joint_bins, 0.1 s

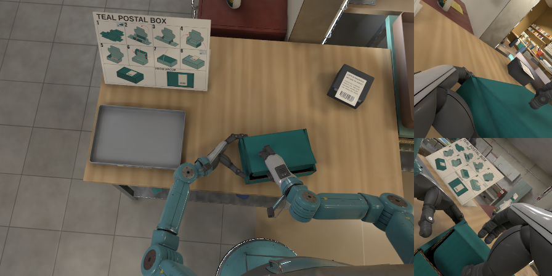R joints 45 12 -74 115 -9 -86 64, 441 49 118, 34 10 -94, 90 25 35, 51, tips 16 14 125, 21 80 125, 4 80 125. L joints 26 33 -33 79 111 -45 11, 487 105 67, -22 -95 -21, -96 17 23, 96, tips 15 28 114, 21 -121 115, 4 -122 115. Torso joints 364. Base. Camera 183 267 1249, 31 -3 -95, -8 -100 0

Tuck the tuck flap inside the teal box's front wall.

128 128 129 127 130 128 128 95 128 128 128 128 128 128 128 128 128 128 128 128 128 128 128 128 255 128 128 128 128 128 128 128 129 128 128 128 128 128
